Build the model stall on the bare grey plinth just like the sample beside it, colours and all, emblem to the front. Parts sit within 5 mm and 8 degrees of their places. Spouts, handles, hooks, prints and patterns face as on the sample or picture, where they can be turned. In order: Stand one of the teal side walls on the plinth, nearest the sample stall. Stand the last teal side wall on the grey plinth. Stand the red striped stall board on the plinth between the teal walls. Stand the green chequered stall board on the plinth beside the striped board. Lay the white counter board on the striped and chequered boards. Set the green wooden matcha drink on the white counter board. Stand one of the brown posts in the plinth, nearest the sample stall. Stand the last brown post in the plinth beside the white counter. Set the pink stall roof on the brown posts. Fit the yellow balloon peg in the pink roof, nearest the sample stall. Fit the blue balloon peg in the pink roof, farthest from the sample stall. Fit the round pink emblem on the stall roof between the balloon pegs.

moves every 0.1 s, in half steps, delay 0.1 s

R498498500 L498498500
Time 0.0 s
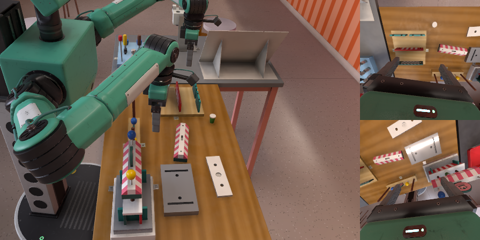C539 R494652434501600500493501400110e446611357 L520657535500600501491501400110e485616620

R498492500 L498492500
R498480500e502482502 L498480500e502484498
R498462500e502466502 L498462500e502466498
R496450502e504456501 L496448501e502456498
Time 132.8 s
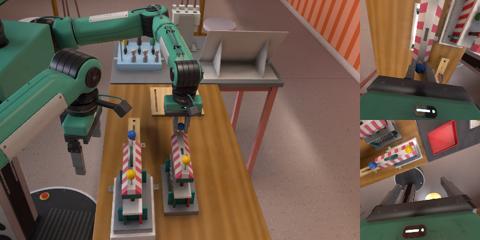C539 R457636380501600501493501400110e409601304 L511673443499600501401500490022e485619533

hold
hold
hold
L498506502
L498502502500500500515e500496498
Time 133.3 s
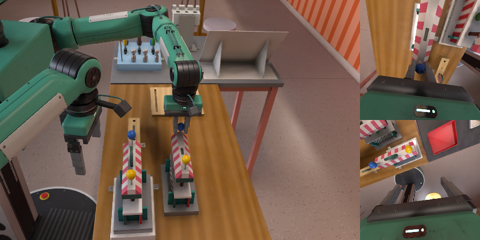C539 R457636380501600501493501400110e409601304 L511673443499600501401500490022e485619532

L498500502
hold
hold
hold
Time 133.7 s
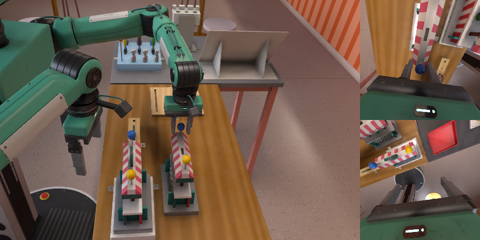C539 R457636380500600501493501400110e409601304 L512674443499600501401499490037e485618532

hold
hold
L498494502
L498486502
L498472502
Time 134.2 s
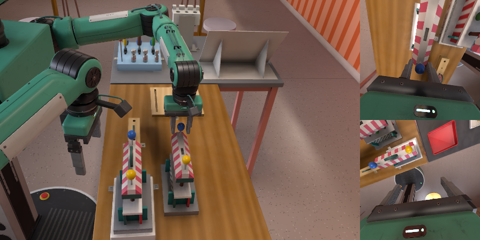C539 R457636380501600501493501400110e409601304 L511673443499600501401499490037e485618532

L496456501
L494442503
L491440507500500500497
L471452526e491474521
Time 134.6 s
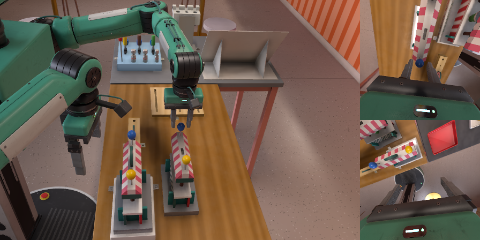C539 R457636380500600501493501400110e409601304 L511665443499600501401500490037e485614532

L447472543e486482548
L431502557e486498562
L425528562500500500496e485512571
L423544562e485524571
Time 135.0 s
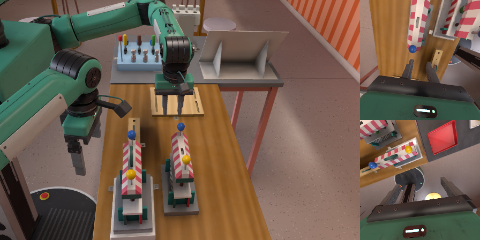C539 R457636380500600501493501400110e409601304 L502659450500600501401500490034e482610541

L423550562500502502500e483526569
L423550560e480526567
L423552560500500502496e479526559
L427560558e479532557
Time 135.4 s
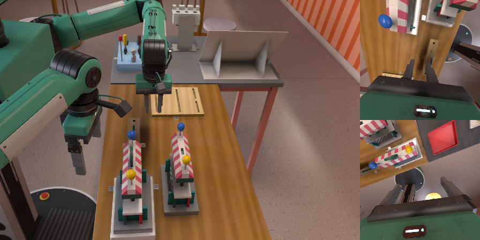C539 R457636380500600501493501400110e409601304 L486669463500600501400500490030e478615556

L434566553e481536553
L447574543e485540540
L462576531
L476568519500502500500
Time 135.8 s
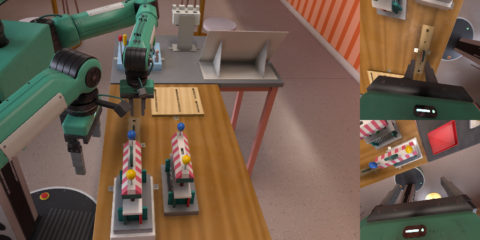C539 R457636380501600501493501400110e409601304 L473683474500600500401500490026e474622567

L489552509
L494534503
L498516500
L500504500
